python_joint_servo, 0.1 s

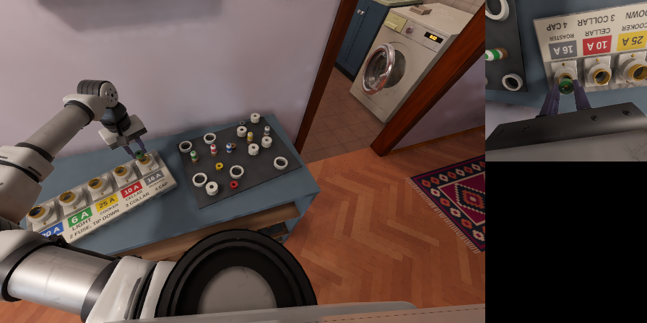R joints -82 96 93 92 84 87 131, 682 323 909, -1 0 -100, -63 77 0, 26. Torso joints 635. Base. Camera 244 -5 1418, 60 -4 -80, -6 -100 0
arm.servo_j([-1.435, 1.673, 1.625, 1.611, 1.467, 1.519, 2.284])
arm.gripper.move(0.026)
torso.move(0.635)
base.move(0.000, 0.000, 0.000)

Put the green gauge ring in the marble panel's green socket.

arm.servo_j([-1.523, 1.673, 1.628, 1.574, 1.465, 1.525, 2.371])
arm.gripper.move(0.017)
